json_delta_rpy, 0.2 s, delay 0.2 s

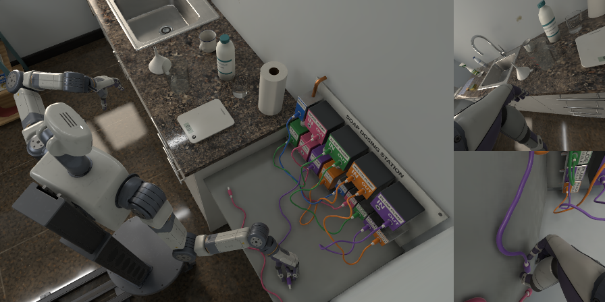R 126 -744 13, -62 -39 -68, 54 -84 0, 16, tips 15 25 124, 15 69 125, 6 43 74, -10 40 66, -22 39 60. L 402 199 272, 0 0 -100, -100 0 0, 96, tips 15 12 123, 21 -106 124, 4 -106 125, -13 -107 122, -28 -104 102. Base. Camera -152 -688 1375, 42 26 -87, 47 -88 -4

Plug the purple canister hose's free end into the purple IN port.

{"right": {"position": {"x": 0.2, "y": 1.1, "z": -1.2}, "grip": 0.09, "thumb": {"thumb_x": -0.1, "thumb_y": 4.5, "thumb_z": 0.0}, "index": {"index_x": 0.2, "index_y": -4.9, "index_z": 0.1}}}
